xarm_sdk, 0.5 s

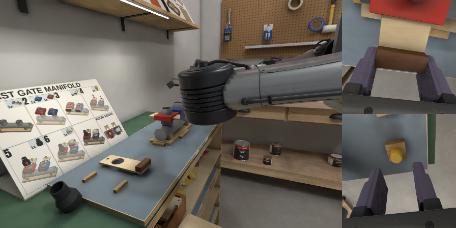R 464 -425 954, 0 0 -100, -12 -99 0, 36. L 531 -81 1003, 33 -5 -94, -13 -99 0, 53. Base. Camera 362 601 1205, 32 -91 -27, -95 -32 -4
right.set_servo_cartesian([464.4, -425.2, 953.9, -179.9, 0.0, -7.0])
right.set_gripper_position(325)
left.set_servo_cartesian([530.8, -80.8, 1002.6, 179.8, -19.3, -7.5])
left.set_gripper_position(480)
base.move(0.0, 0.0, 0.0)

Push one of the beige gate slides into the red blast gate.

right.set_servo_cartesian([464.2, -425.3, 953.9, -179.8, 0.0, -7.0])
left.set_servo_cartesian([560.7, -84.7, 1002.6, 179.8, -19.3, -7.5])
left.set_gripper_position(634)
base.move(0.0, -0.1, 0.0)
